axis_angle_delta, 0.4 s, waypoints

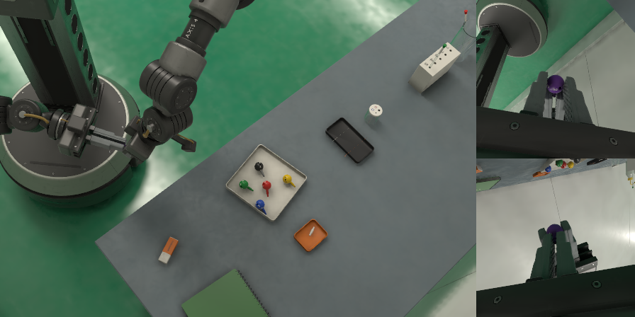R 417 374 147, 18 98 -11, -98 18 0, 5. L 423 403 146, -8 -44 -89, 94 -34 9, 22. Camera 928 605 1246, -42 3 -91, -7 100 7

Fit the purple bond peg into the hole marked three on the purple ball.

right position: 0.0 0.0 0.1; gripper: 0.0
left position: 0.0 0.0 0.0; rotation: -0.04 0.02 -1.00 0.5; gripper: 3.8
